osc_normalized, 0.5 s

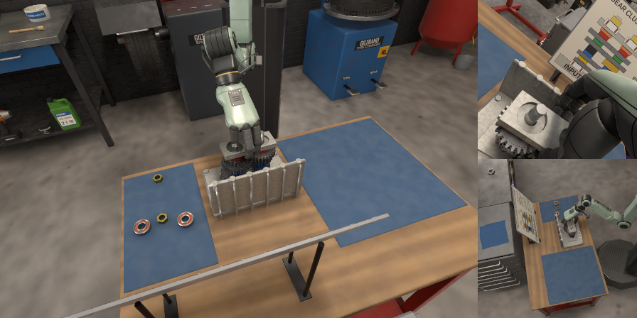R 537 105 169, -1 -1 -100, 86 52 -1, 53, tips 19 20 149, 30 91 150, 8 92 150, -14 51 67. Base. Camera 1082 241 666, -68 -20 -70, -23 97 -6

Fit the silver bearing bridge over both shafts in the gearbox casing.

[0.001, -0.003, 0.039, 0.000, 0.000, 0.000, -0.15, 0.002, -0.103, 0.010, 0.004, 0.078, 0.004, 0.001, 0.078, 0.008, 0.000, -0.007, 0.019, 0.000, 0.000, 0.000]
